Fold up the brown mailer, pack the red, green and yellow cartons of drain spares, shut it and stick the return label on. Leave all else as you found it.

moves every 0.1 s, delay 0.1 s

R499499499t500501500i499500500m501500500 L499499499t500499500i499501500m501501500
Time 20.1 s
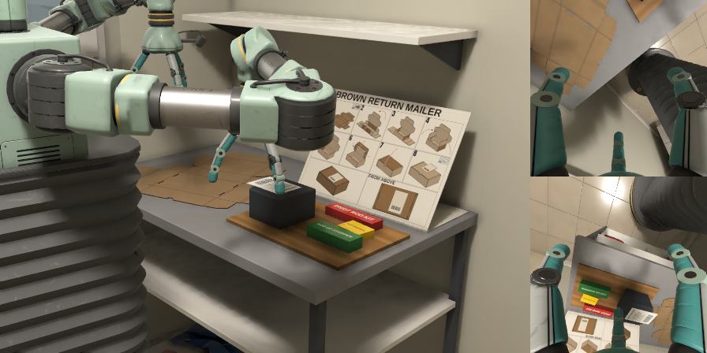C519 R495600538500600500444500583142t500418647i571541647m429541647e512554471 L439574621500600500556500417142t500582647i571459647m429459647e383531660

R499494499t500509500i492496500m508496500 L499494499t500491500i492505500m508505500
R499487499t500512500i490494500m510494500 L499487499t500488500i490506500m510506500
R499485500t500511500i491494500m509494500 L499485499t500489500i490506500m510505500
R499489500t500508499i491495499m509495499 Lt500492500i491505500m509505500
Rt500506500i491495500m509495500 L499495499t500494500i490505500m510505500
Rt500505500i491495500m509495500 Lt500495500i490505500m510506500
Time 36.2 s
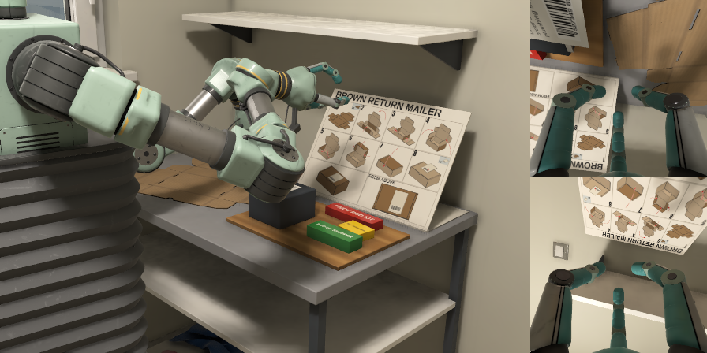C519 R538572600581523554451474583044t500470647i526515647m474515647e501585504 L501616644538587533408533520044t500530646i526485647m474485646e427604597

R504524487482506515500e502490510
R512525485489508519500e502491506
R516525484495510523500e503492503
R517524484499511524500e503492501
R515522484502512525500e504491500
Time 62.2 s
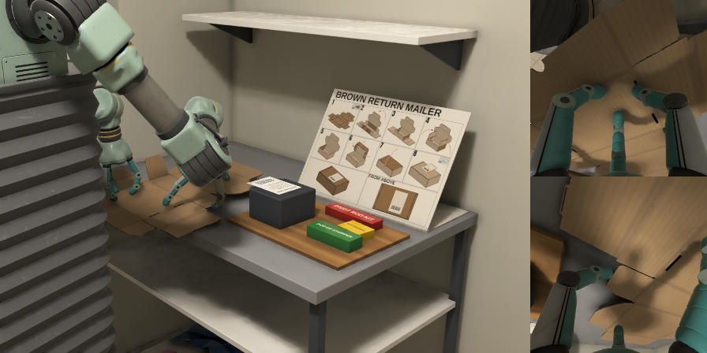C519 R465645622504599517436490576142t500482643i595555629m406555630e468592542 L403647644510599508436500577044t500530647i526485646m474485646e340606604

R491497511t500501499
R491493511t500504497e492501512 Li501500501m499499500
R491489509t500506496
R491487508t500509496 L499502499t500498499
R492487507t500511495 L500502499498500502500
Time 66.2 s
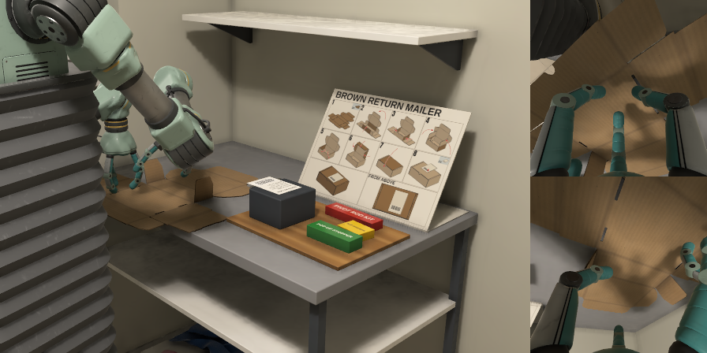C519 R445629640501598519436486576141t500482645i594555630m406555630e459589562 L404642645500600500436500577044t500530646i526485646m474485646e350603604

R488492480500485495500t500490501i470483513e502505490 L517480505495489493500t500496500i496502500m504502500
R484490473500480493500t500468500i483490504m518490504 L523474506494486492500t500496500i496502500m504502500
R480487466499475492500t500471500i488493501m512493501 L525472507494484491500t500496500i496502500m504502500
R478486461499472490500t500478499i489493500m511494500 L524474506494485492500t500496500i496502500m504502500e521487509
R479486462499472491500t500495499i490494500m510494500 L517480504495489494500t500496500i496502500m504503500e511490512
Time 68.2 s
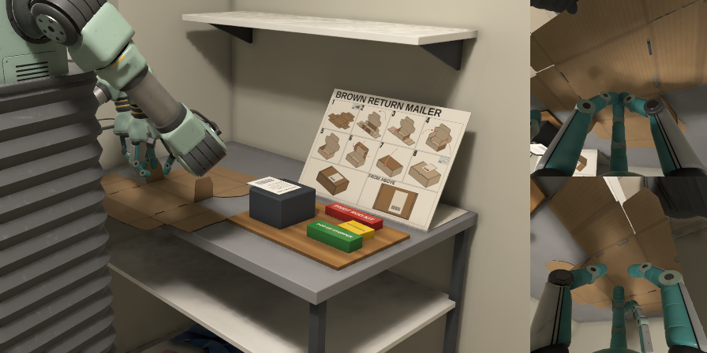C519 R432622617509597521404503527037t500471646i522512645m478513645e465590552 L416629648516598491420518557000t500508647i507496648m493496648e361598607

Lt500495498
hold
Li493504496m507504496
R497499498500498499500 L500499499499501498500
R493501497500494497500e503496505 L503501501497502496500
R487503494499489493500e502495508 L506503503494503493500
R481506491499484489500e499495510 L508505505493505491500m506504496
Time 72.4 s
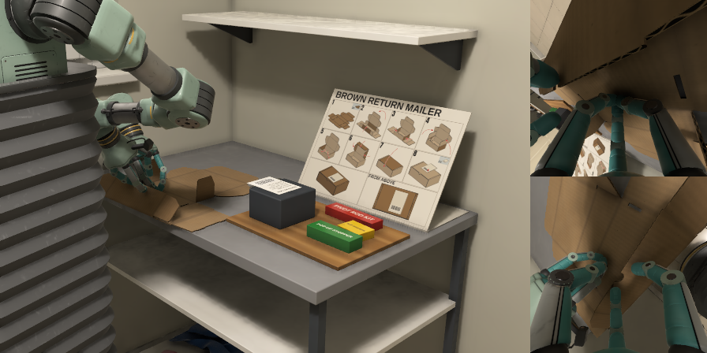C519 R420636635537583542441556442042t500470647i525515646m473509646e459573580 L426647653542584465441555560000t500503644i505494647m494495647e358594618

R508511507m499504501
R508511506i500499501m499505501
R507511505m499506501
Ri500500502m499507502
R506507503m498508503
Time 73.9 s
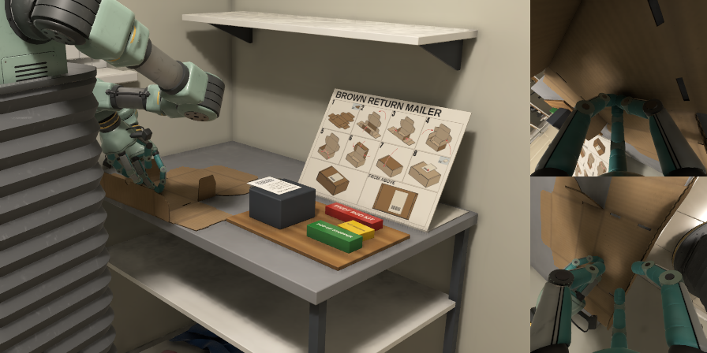C519 R419626625531589534427545448045t500470647i526515648m473517647e465569579 L426647653542583464441555560000t500503644i505494647m494495647e358594618

R497489480496508506500i500500499
hold
R499497495
hold
hold
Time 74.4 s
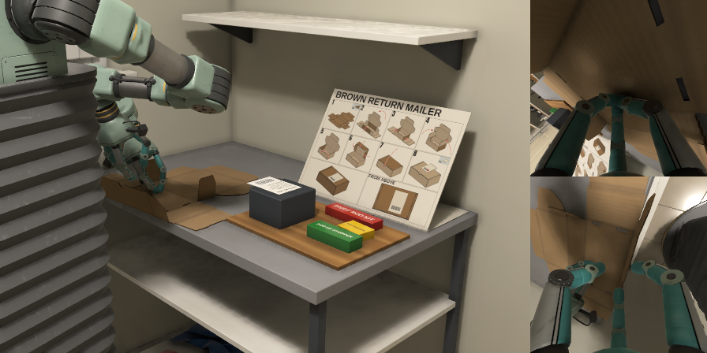C519 R418621617526593527419536455045t500470647i526515647m473516647e469565579 L426647653542584464441555560000t500503644i505494647m494495647e358594618

hold
hold
Le496498505
Le490498510
Le485497515
Le483497517
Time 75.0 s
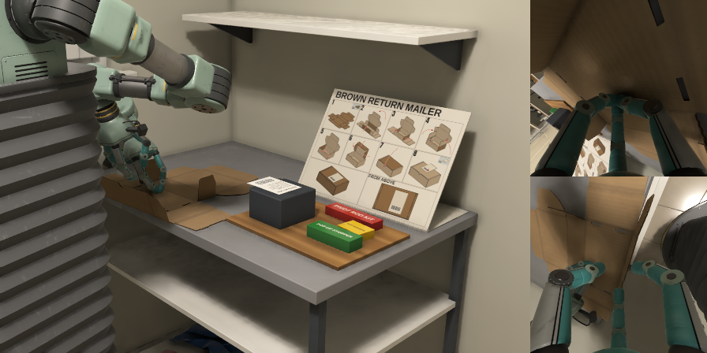C519 R418621617526593526419536455045t500470647i527515647m473516647e469565579 L426647653542584464441555560000t500503644i505494647m494495647e357594619

Le484496517
Le485494517
R500499499500501501500t500499500i501501499m499500499 L498502496t500484489i473519477m528518477e486495515
R501498498501505502500 L496494494t500498497i488510489m513509489e487497511
R502498496502511504500 L494484493t500513500i511497498m490496498
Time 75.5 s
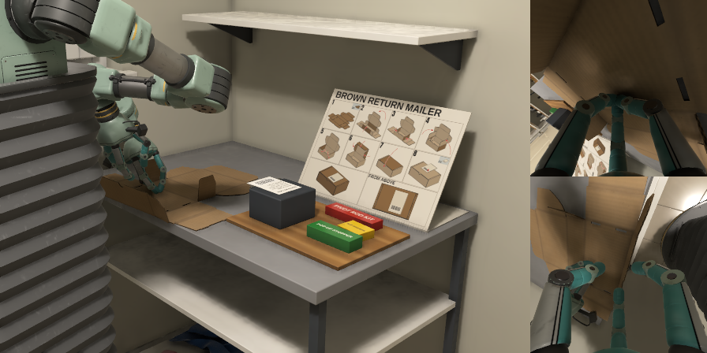C519 R418621617526593526418536455045t500469647i527515647m473516647e469565579 L426647653542584465441555560000t500503644i505494647m494495647e349592626

R503497493502518505500 L492475491500497501500t500524502i520491499m480490499
R504496490503525507500 L493470492501493502500i521488501m479488501
R505496488503531510500 L492473491502487503500t500518502i516491502
R507496487504537512500e512499490 L492475492503481505500
R508495486505542513500e514500487 L491475491504474507500
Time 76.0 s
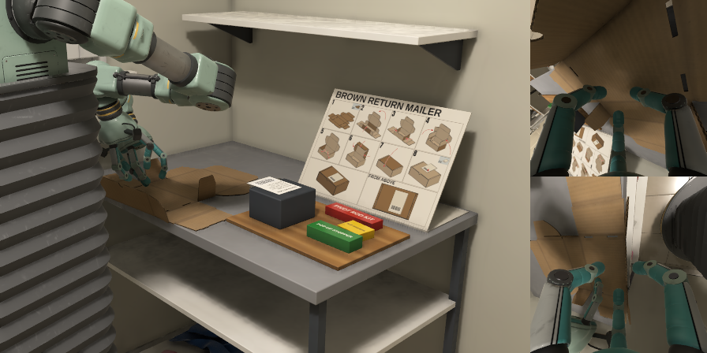C519 R420621614524595522405528485047t500469647i527516646m473516646e471563578 L423638650542586470434552555043t500529646i526485646m474485646e342594627

R509495485505543513500 L490473491505468508500e485510490
R508495486505541513500 L489471490506465509500e490508490
R507496488504535511500 L489471490506465509500e497506491
R505497490503529509500 L490473491506469508500
R504497492502522507500 L493478493505474507500
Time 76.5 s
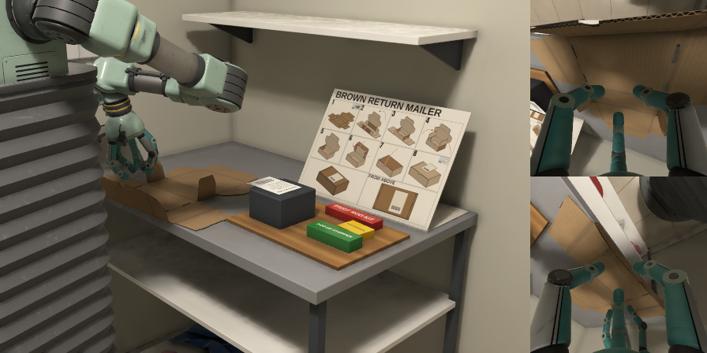C519 R423619609517597516410509542047t500469647i527516646m473516646e477563573 L418627647539592496410539522047t500532646i527484646m473484647e335598623

R502498494501514505500 L494483495503480505500
R501498496501508503500 L496488497502486503500
R500499498
hold
hold
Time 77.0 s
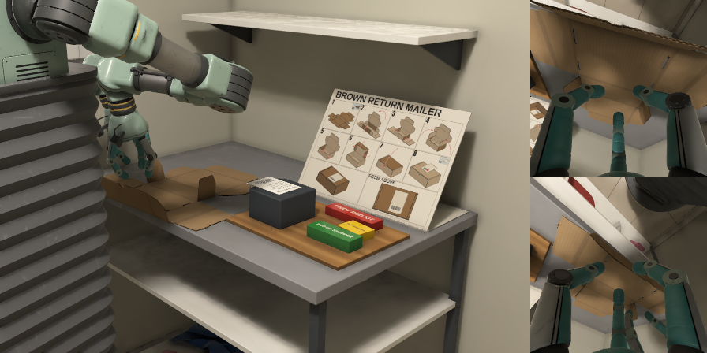C519 R424619607514598515418503557047t500469647i527516646m473516646e479563570 L416622646533594509406533501047t500532646i527484646m473484647e337598622

hold
hold
hold
L500499498
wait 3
L500499499
B497493501
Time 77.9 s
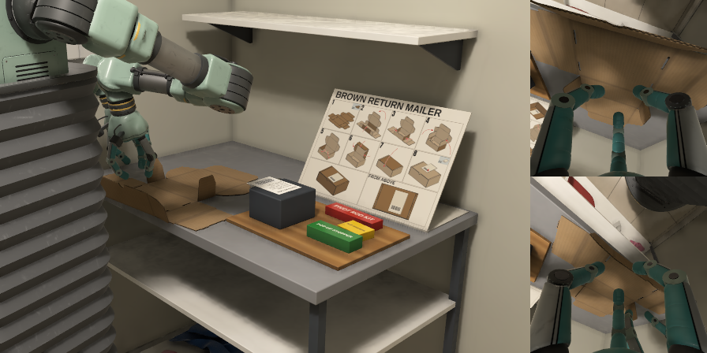C519 R424619607514598515418503557047t500469647i527516646m473516646e479563570 L416622646533594509406533501047t500532646i527484646m473484647e337598622

B491480502
B485466504
B481457505
B479453506
B481457505
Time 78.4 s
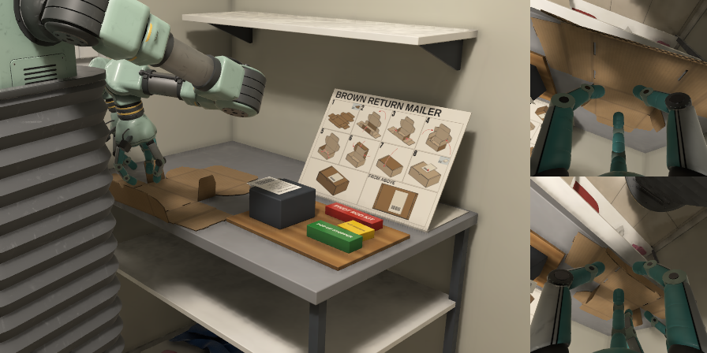C519 R432619594514598515417503556047t500469647i527516646m473516646e487563559 L424622633533594509406533500047t500532646i527484646m473484647e344598610

R498499502 B486469504
L495501505499500500500 B493485502
hold
hold
hold
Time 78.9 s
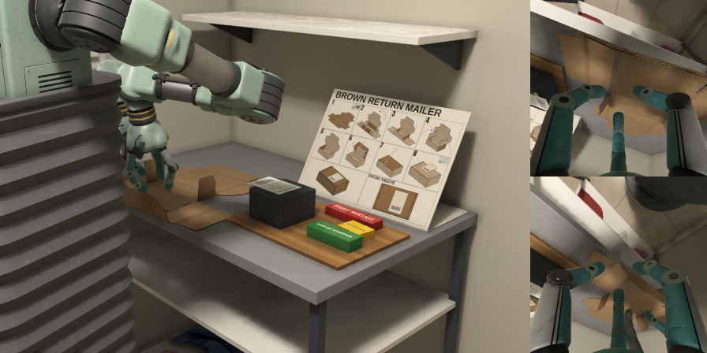C519 R439619585514598515417503555047t500469647i527516646m473516646e494563550 L430622624533594509406533499047t500532646i527484646m473484647e351598598

hold
hold
hold
hold
hold
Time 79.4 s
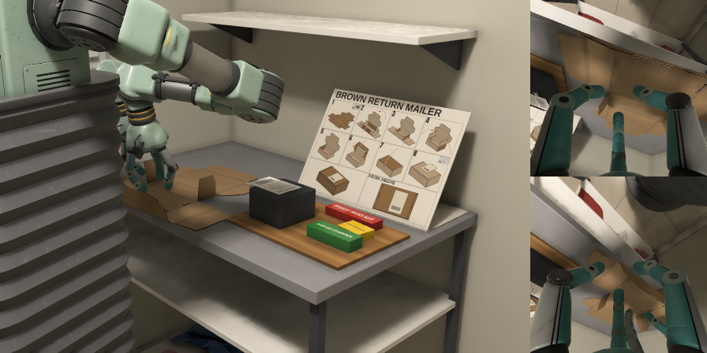C519 R439619584514598515417503555047t500469647i527516646m473516646e495563549 L431622623532594510405533499047t500532646i527484646m473484647e351598598

hold
hold
hold
hold
R499499500501504501500 L494499502501497500500
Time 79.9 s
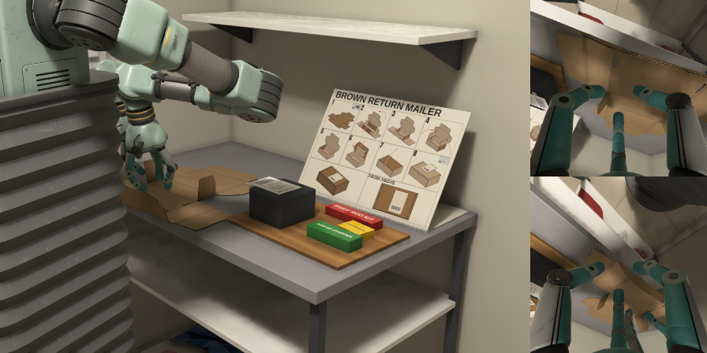C519 R439619585514598515417503555047t500469647i527516646m473516646e495563549 L430622624533594509406533499047t500532646i527484646m473484647e351598598

R499500502501509501500 L487499506501494500500
R498501504502515502500 L477500512501490500500
R498501505503521503500 L468500517502486501500
R497502507504527504500 L459501522503482501500
R497503508505533505500e495504502 L453501526504479501500e470503496
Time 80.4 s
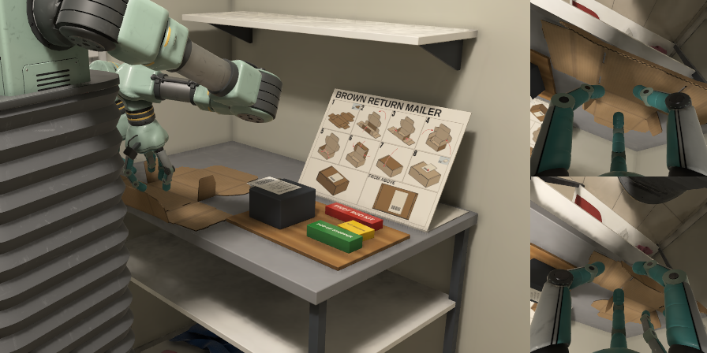C519 R438620587514598515428499570047t500469647i527516646m473516646e494563550 L422622628531594515406532488047t500532646i527484646m473484647e347599598

R497504509506540506500e494505502 L449502528504477501500e468503495
R497504510507545507500e494506502 L447502529504475501500e469502494
R497504511507549507500e493505504 L446502530504475501500e469501496
R497504512508551507500e493505504 L447501530504475501500
R497504512508551507500e493505504 L449502528504476501500
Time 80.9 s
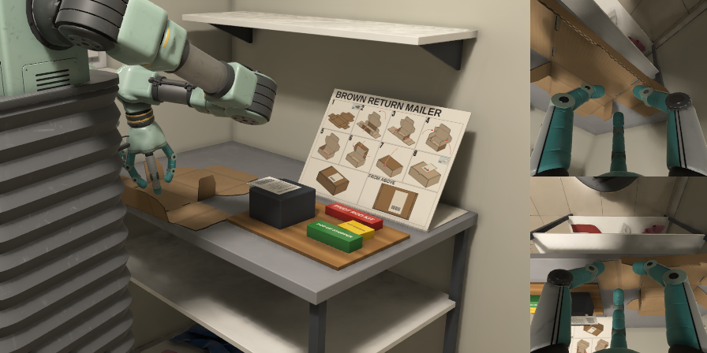C519 R437622591514598515482488598047t500469647i527516646m473516646e492564551 L400624641522593529415533458047t500532646i527484646m473484647e332600596

R497504511508549507500 L453501526503478502500
R497504510507544507500 L461501522503482501500
R497503509506539506500 L469500517502486501500
R498503507505533505500 L479500511502490501500
R498502506504528505500 L487499506501494501500
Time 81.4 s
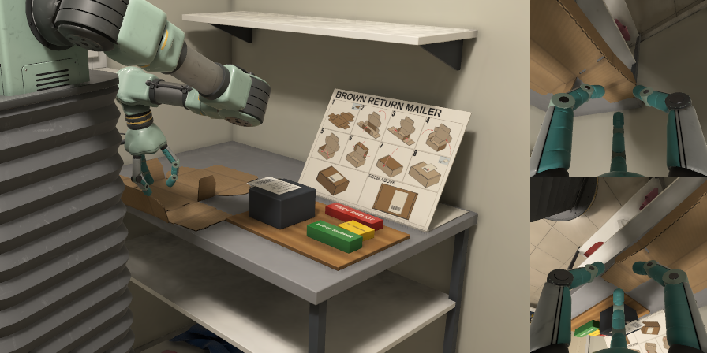C519 R436624596515598515547480586047t500469647i527516646m473516646e489566553 L382625651511592537429534438047t500532646i527484646m473484647e322599594

R499501504503521504500 L494499502
R499500503502515502500
R500500501502508501500
R500499500
hold
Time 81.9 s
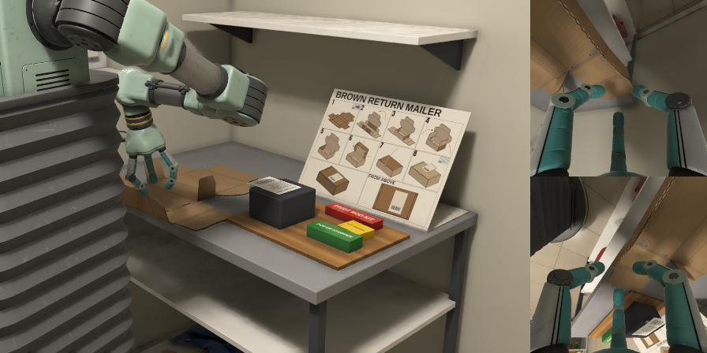C519 R435625598515598515568479570047t500469647i527516646m473516646e487566555 L380625652509592538432534435047t500532646i527484646m473484647e321599594

hold
hold
L500499499
hold
R501499498
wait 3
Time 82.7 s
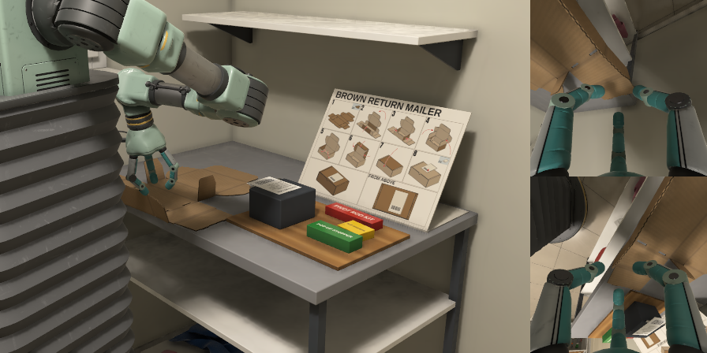C519 R436625598515598515569479570047t500469647i527516646m473516646e488566554 L380625653509592538432534435047t500532646i527484646m473484647e321599594

R502506499502502499500t500504500i497499500m503498500e498509495 L500503497502496498500t500497500i497502500m504502500
R503513499505503497500t500505500i496498500m504498500e496515491 L499508495504493495500t500496500i496502500m504503500
R505520498507504496500t500505500e495521487 L499515492506489491500t500496500i496502500m504503500
R506522498508504495500t500505500i496498500m504498500 L499519492507487490500t500496500i496502500m504503500
R506521499506504496500t500505500i496498500m504498500 L500520493506488491500t500496500i496502500m504502500
R505519501504502498500t500505500 L501518495505491493500t500496500i496502500m504502500
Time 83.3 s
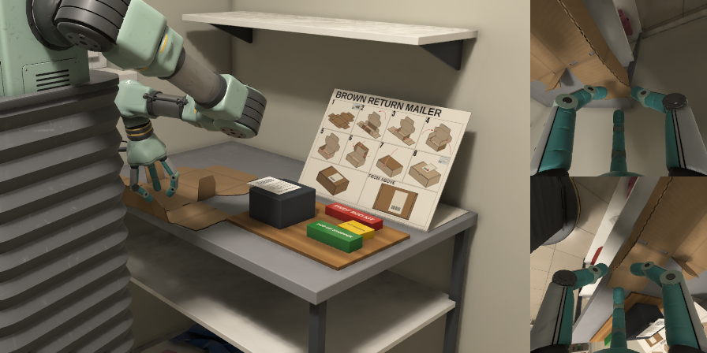C519 R437631598519596521570472565037t500474647i524514646m476514646e486572551 L380629651512589544442542430038t500527646i523486646m477487647e318601588

R504516502t500505500i497498500m504498500 L502517498t500496500i496503500m505502500
R503514502501500500500t500505500i497498500m503498500 L502517500t500496500i496503500m504502500
R501509500t500505500i497498500m503498500 L502513501t500496500i496503500m504503500
Rt500505500i496498500m504498500 L501508501t500496500i496502500m504503500
R499501499t500505500i496498500m504498500 L500504499t500496500i496502500m504503500
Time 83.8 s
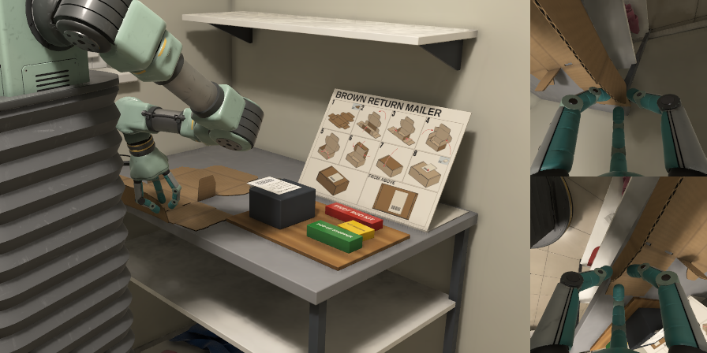C519 R439638599521595523571469563025t500482647i519511646m481511646e485576547 L380637651513586549450548428025t500521646i518490647m483490647e316603583

R499500499t500505500i496498500m504498500 Lt500496500i496502500m505502500
R499501499t500505500i496498500m504497500 L500501498t500496500i496502500m505502500
Rt500505500i496498500m504497500 Lt500496501i496502500m505503500
R500500498t500505500i496498500m504497500 L500501498t500496501i495503500m505503500
R500500498i496497500m504498500 Lt500495500i495503500m505503500
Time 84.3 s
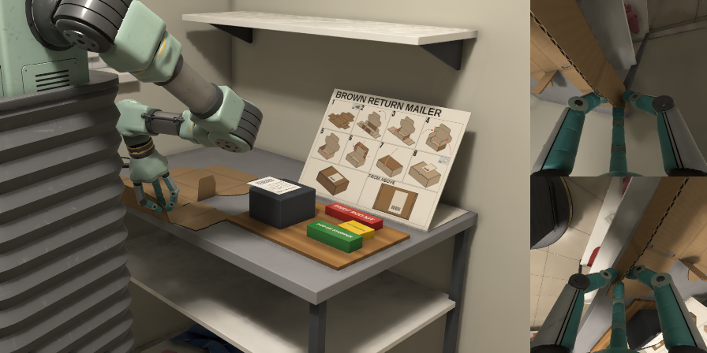C519 R439639599521595524571468563012t500490647i514508646m487508646e484577547 L380639651513586549450548428012t500515646i512493647m489493647e316603583

Rt500500499i496497500m505497500 Lt500494500i495503500m505503500
Rt500499499i500499500 Lt500498500i495503500m505503500
Rm505496499 L500499499t500495498i494503497m506504496
Rm506496499 Lt500487492i484510488m517511487
Lt500478486i476515479m525516478
